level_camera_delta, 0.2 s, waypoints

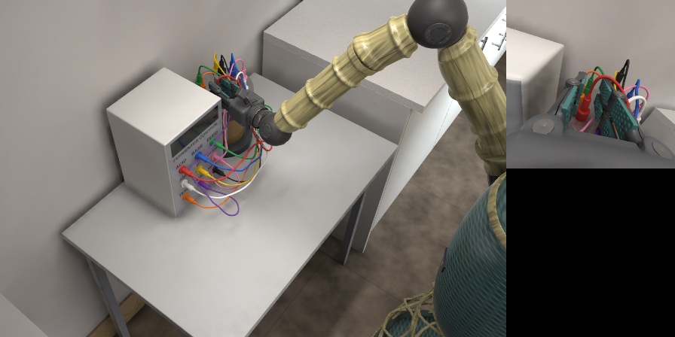R -75 1006 1144, -66 7 75, 75 -1 66, 25. Base. Camera 1283, 1 76 65, 100 -2 0

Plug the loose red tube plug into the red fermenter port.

R514499486499500500501 B500500500
